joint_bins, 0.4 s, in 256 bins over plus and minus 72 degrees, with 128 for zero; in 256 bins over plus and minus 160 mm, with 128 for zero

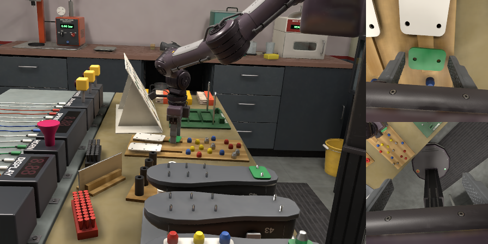R joints 148 11 -101 98 -84 56 174, 376 23 590, 0 0 -100, 0 -100 0, 110. L joints 32 41 -50 73 -69 -36 125, 467 290 28, 0 0 -100, 43 -90 0, 68. Torso joints 938. Base. Camera -238 1269 487, 54 -78 -32, -81 -58 5

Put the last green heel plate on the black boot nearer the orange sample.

128 128 128 128 128 128 128 255 128 129 128 129 127 128 129 122 128 128 128 128
